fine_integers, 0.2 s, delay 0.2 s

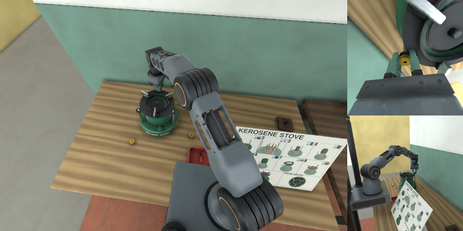R 558 345 187, 0 -1 -100, -96 27 0, 23. Base. Head 9 58. Camera 8 177 820, 52 8 -85, 16 -99 0
55841,34490,18651,18915,-25003,27,2305,0,0,0,1601,10190

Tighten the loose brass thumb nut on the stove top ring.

55755,34487,18669,15070,-27491,14,3835,4,3,4,1605,10185
